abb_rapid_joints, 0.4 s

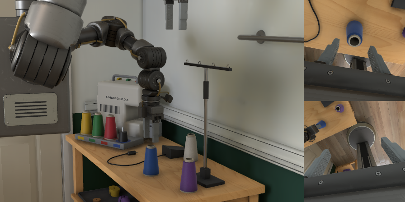R joints 158 -11 -135 83 -27 72 -160, 456 26 539, 0 0 -100, 0 -100 0, 110. L joints 101 43 -119 115 -68 -1 -10, 461 309 141, 0 0 -100, 18 -98 0, 63. Torso joints 788. Base. Camera 39 -1218 544, 26 95 -17, 96 -27 0
T_ROB_R: MoveAbsJ [158.1,-10.9,-135.1,83.1,-26.7,72.1,-160.2], vmax, fine, tool0;
T_ROB_R: g_MoveTo 110.0;
T_ROB_L: MoveAbsJ [101.2,43.5,-118.5,115.3,-67.9,-1.2,-10.1], vmax, fine, tool0;
T_ROB_L: g_MoveTo 63.1;
Set_torso [787.8];
Set_base [0.0,0.0,0.0];

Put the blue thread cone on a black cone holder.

T_ROB_L: MoveAbsJ [96.1,42.6,-119.3,112.1,-65.0,-5.0,-12.3], vmax, fine, tool0;
